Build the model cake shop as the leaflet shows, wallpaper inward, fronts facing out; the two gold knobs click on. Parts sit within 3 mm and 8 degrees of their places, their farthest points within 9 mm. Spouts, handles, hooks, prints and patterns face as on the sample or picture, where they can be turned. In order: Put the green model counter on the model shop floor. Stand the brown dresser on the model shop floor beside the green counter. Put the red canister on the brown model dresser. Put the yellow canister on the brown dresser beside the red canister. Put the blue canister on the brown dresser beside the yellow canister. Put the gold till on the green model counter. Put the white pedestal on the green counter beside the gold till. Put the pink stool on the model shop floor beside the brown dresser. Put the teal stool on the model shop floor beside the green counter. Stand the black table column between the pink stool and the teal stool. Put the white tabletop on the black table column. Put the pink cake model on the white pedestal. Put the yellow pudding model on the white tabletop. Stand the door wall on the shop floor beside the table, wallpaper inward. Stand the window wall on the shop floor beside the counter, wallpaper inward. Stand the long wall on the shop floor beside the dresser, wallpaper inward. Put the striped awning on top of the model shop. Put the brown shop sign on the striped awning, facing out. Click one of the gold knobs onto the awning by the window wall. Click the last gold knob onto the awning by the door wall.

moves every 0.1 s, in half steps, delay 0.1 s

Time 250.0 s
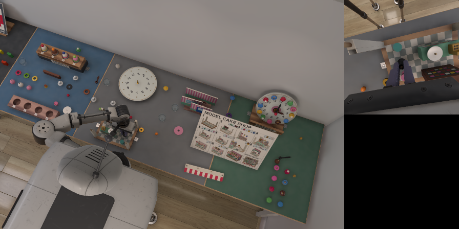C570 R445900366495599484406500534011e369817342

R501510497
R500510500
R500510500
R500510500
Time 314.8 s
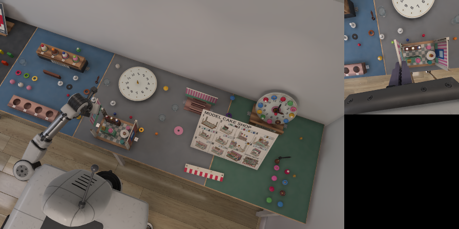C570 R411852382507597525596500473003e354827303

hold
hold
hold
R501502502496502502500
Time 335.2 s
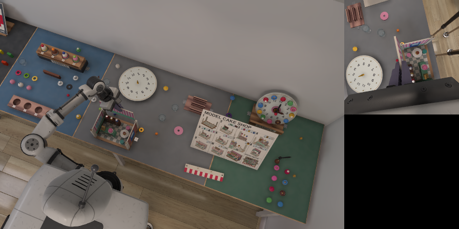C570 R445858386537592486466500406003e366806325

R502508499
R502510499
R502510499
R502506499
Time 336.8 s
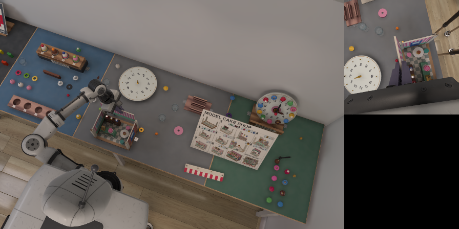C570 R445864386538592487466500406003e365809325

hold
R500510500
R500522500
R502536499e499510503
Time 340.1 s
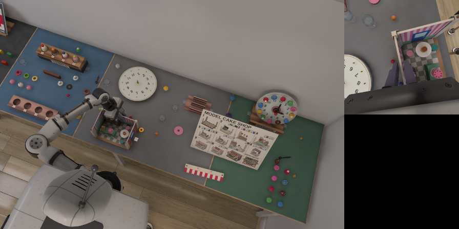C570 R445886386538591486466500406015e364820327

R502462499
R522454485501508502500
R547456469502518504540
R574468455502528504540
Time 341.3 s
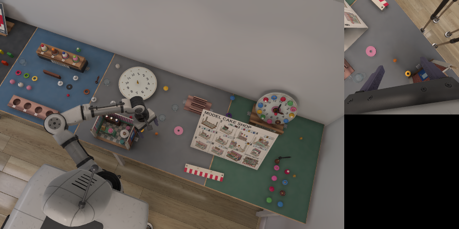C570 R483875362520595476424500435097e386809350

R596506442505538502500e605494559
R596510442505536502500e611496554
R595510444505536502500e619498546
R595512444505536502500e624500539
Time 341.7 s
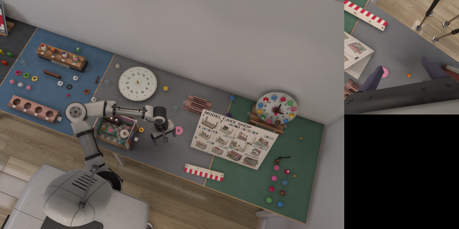C570 R503876350512596476409500458097e408807363

R596514446507536501500e626504529
R598518445507536501500e629508521
R595522444507534501500e631514512
R594526445506534499500e627514503
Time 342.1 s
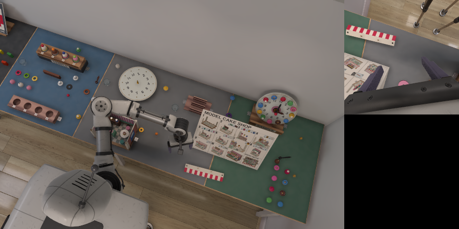C570 R523879339504598478401500483097e435808370

R594530445506536499500e623516493
R593538448508534498500e621524485
R587546450506532499500e616532479
R574554459505528497500e595534478
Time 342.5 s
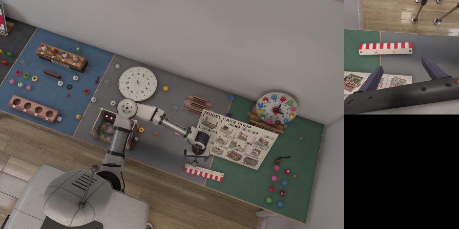C570 R543886327498599483400500508097e462812369

R558558468504522498500e574534479
R535554481504512498500e546528485
R518542492501506497500
R505524497
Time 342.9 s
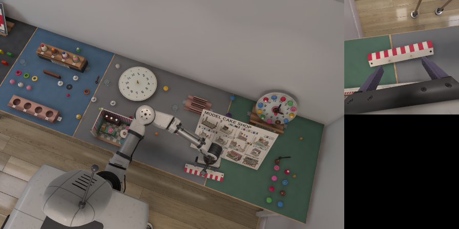C570 R556897321496599486403500524097e478819364

hold
hold
hold
R500514500
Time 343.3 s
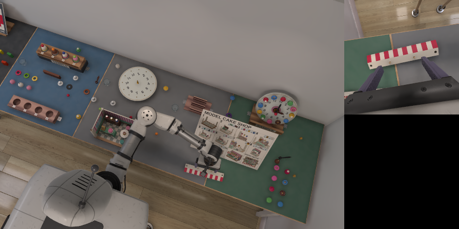C570 R556900320497599486403501525097e479821364

R500528500
R499534498
R498528496
R498522496
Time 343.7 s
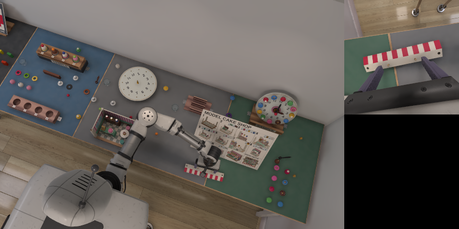C570 R556905320497599486403501525097e480823364

R499516498
hold
hold
R500500500501500502475
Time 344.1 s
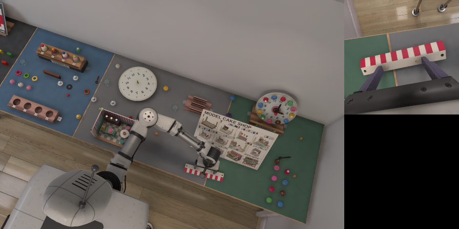C570 R556908319497599486403501525097e480825364

hold
hold
hold
hold
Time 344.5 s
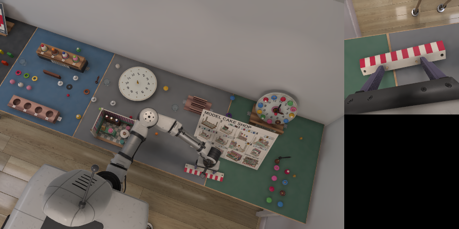C570 R556908320496599486403500525084e480825364

hold
hold
R500500500499500498492
hold
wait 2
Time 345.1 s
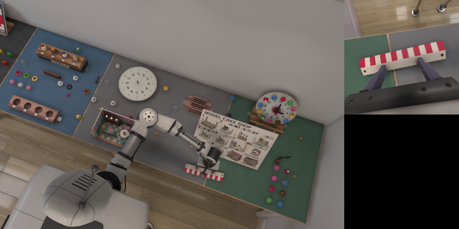C570 R556908319497599486403500525079e480825364

R500480500e497480499
R496456502
R488434508
R476422515
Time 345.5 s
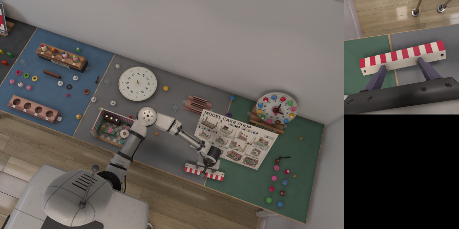C570 R556902320497599486403501525079e479822364

R459418526
R443420533501502502500e432450516
R428428540e417450517
R420438546e407460514
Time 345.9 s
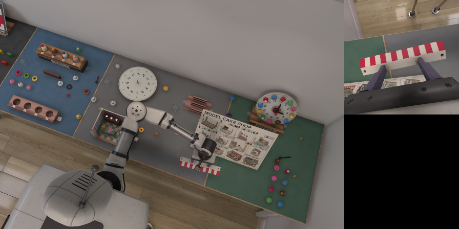C570 R546885326497599487403501526079e469813367

R412450548498502501500e397470511
R408456545
R404462545500502500500
R403466543
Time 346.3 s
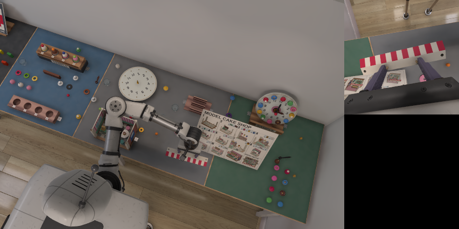C570 R527875335497599487404501527079e447806369

R400472542501502502500e390486487
R400476540e389486479
R396478537501502502500e385492472
R395482536498504501500e386500465
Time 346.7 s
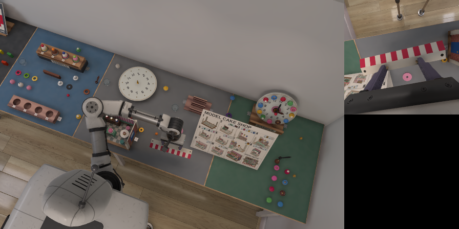C570 R506869344497599488404500528079e423803367

R394484532
R393486530
R391490527501502502500
R392492524e400510436
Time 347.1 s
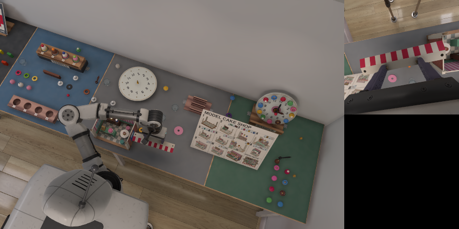C570 R484866350497599487404501530079e399805358

R391494522501504502500e405510429
R390496520e409516423
R389500517e415522418
R390502514500502500500e422524413
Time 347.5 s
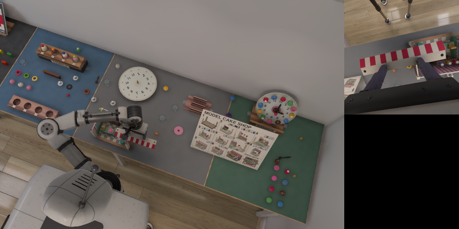C570 R461865354496599488405500532079e379808343

R388504510e431524409
R390508510501502502500e440524409
R401512504499502503500e450524417
R415516502e463524431
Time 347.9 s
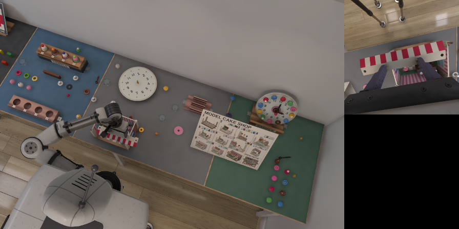C570 R438866356496599488406500533079e363813324

R439520502500502500500e475520447
R461520503
R483514501
hold
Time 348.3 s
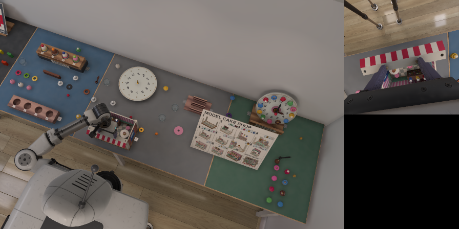C570 R427870357495599488406500534079e357818312

R500500500
hold
hold
R502504499
R502508499
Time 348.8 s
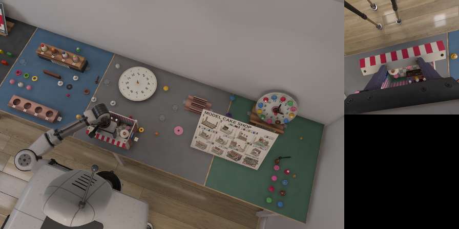C570 R427870357495599488406500534079e357818312

R500510500
R500510500
R500510500
R501510502
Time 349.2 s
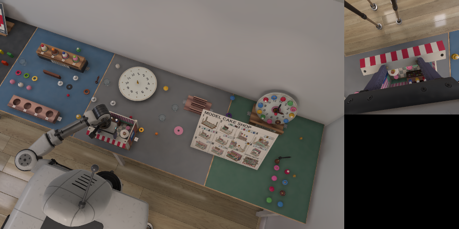C570 R427872357495599488406500534079e357819312

R500510500
R500512500
R500512500
R500514500
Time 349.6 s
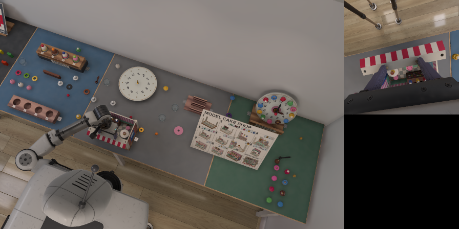C570 R427874357495599488406499534079e357820312

R500514500
R500514500
R500514500
R500516500
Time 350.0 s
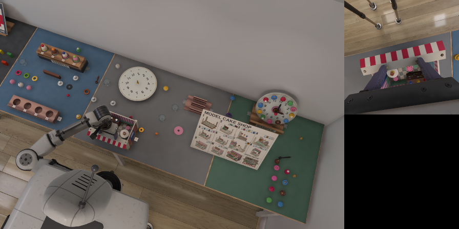C570 R427876357495599488406499534079e357821312

R500516500
R500514500
R498514501
R498518501
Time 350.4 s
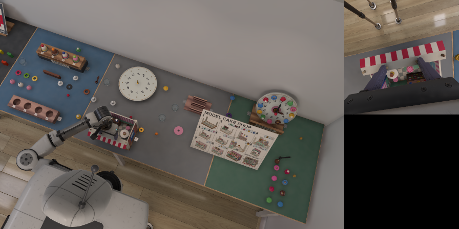C570 R427878357495599488406499534079e357822313

R500500500
hold
hold
hold
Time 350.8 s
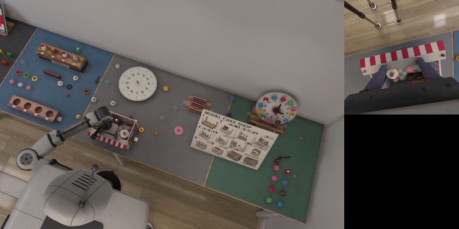C570 R427878357495599488406499534079e357823312

R500500500500500500500
hold
R498500501500500500512
hold
hold
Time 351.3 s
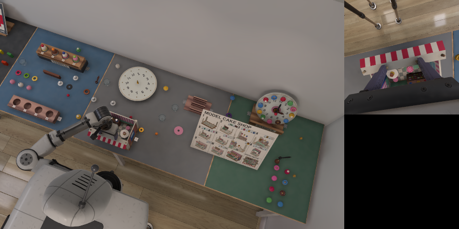C570 R427878357495599488406499534079e357823312

hold
R498492501
R495474504498504501500
R484466518496510502500e507464506
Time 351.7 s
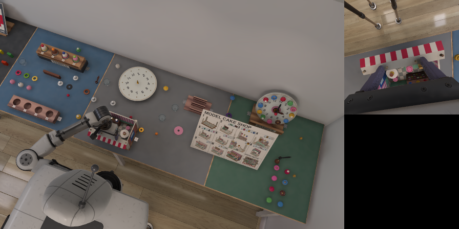C570 R427877357495599488406499534091e357823312

R468470539495520503500e511450508
R454480557493528503460e513452514
R445484566491534504460e517448518
R441488572490536507460e518458525
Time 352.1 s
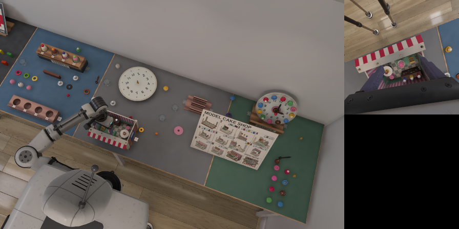C570 R419871366491598484413500549091e358814314

R439488573492536506500e520480533
R439492573493536508460e519494535
R437492573493536508467e518492534
R440494574493538510500e528468536
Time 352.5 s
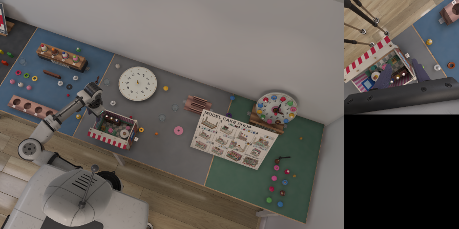C570 R407869381482596481428500570051e362809320

R440494574493538510500e529466535
R443494571496534511500e524484533
R448496564495530509500e518500529
R457496551497526508500e515500524
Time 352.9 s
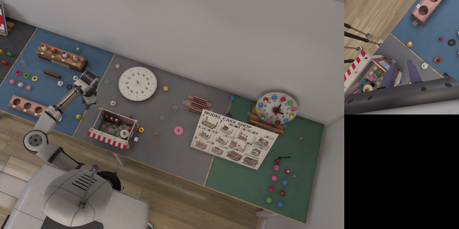C570 R394867396471594482448500586029e368804328

R469498539498520505500
R481498525500512504500
hold
hold
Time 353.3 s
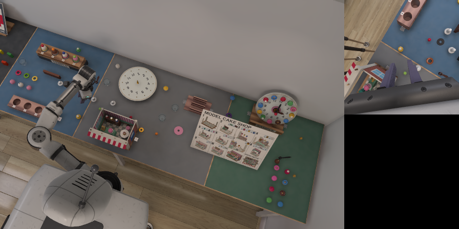C570 R389867403466593484459500591029e370805332

hold
hold
hold
B500506500
B499515500
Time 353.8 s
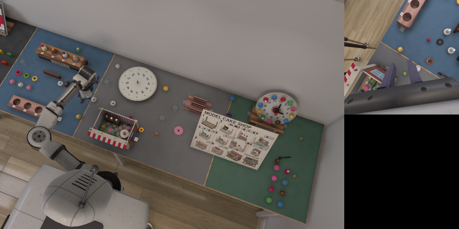C570 R389867403466593485459500591029e370805332

B499525500
B499530500
B499532500
B498528500
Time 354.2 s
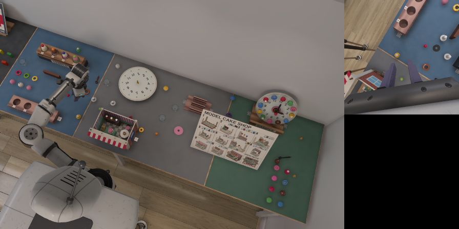C570 R378867406466593485459500591029e362805334

R500500500 B499521501
B500510501
hold
hold
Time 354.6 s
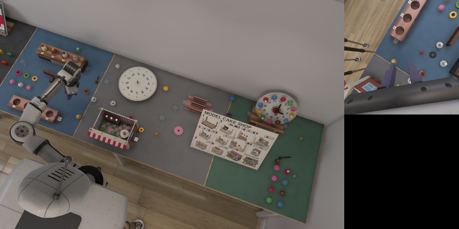C570 R371867408466593485459500591029e353805337

hold
hold
hold
hold
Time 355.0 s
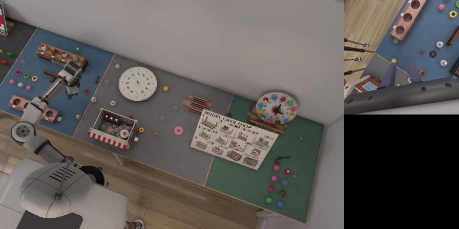C570 R371867408466593485459500591029e354805337

R489508514499506503500
R476516529497514503500
R466526545498522505500
R457532555499526507500
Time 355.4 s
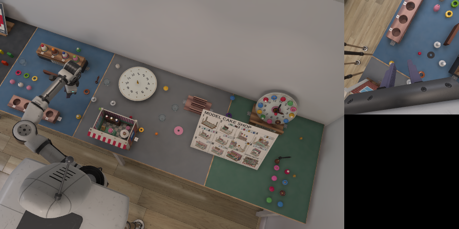C570 R368869412463592486465501594029e354806338

R448540564498530510500e516522530
R445542572499534512500e519522531
R444544574499536512500e519528531
R445546576501538511500e518530529
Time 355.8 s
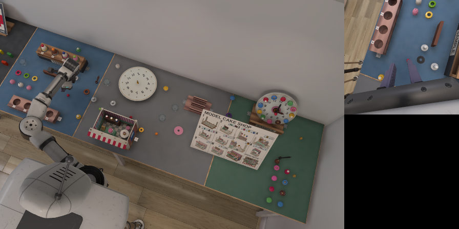C570 R358877426455589494486500599029e357811345

R443546577501538511500
R443546577502536510500
R443548577503536512500
R447550575503536512500
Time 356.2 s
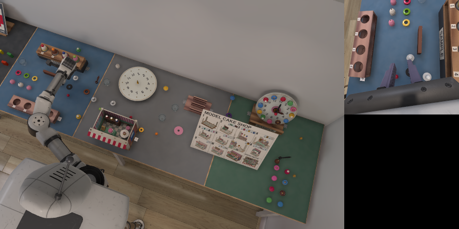C570 R346887442449586506512500599029e361818351

R452548568504534509500
R457544560504530509500
R470538545503522507500
R482530528504514505500
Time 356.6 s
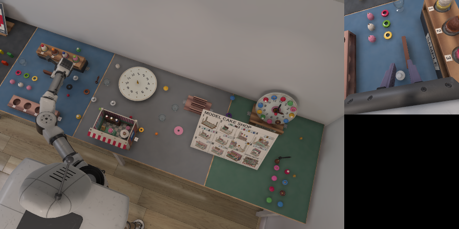C570 R336897455446582519534500594029e366828356

R492518515
R495506504
R500500500500500500500e502494504
hold
